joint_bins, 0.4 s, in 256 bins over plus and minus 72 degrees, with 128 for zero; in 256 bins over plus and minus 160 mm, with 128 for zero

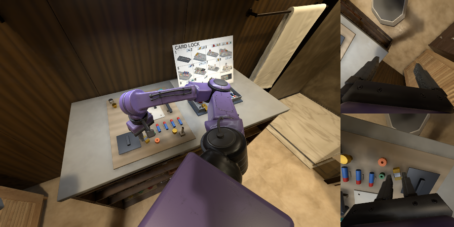R joints 64 69 119 134 -51 -123 112, 368 -228 53, 0 0 -100, 12 99 0, 27. L joints 148 49 56 115 93 108 -160, 408 191 228, 0 0 -100, 0 100 0, 94. Torso joints 699. Base. Head -53 49. Camera 97 -62 552, 39 -52 -76, -80 -60 0

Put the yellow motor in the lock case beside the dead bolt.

123 128 125 128 118 134 125 73 128 128 128 128 128 128 128 255 128 128 128 128 128 128
